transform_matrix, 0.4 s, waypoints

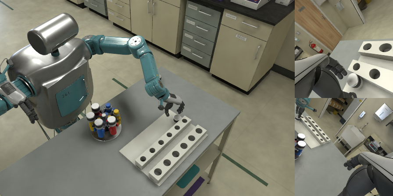R 300 -314 322, 0 0 -100, 100 -1 0, 96, tips 15 -12 123, 21 106 124, 4 106 125. L 676 202 83, 0 0 -100, -57 -82 0, 47, tips 16 -16 124, 21 -78 125, 4 -78 125. Base. Camera 1035 -568 1016, -40 59 -70, 83 56 1
right matrix: 0.010 1.000 0.002 0.300 1.000 -0.010 -0.004 -0.314 -0.004 0.002 -1.000 0.322; gripper: 0.096; thumb: 0.015 -0.012 0.123; index: 0.021 0.106 0.124; middle: 0.004 0.106 0.125
left matrix: 0.822 -0.569 0.003 0.676 -0.569 -0.822 -0.004 0.202 0.005 0.002 -1.000 0.083; gripper: 0.047; thumb: 0.016 -0.016 0.124; index: 0.021 -0.078 0.125; middle: 0.004 -0.078 0.125
base: 0.000 0.000 0.000

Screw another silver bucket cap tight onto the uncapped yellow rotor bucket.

right matrix: 0.010 1.000 0.002 0.299 1.000 -0.010 -0.003 -0.314 -0.003 0.002 -1.000 0.322
left matrix: 0.960 -0.279 0.003 0.696 -0.279 -0.960 0.001 0.217 0.003 -0.002 -1.000 0.066; middle: 0.005 -0.078 0.125
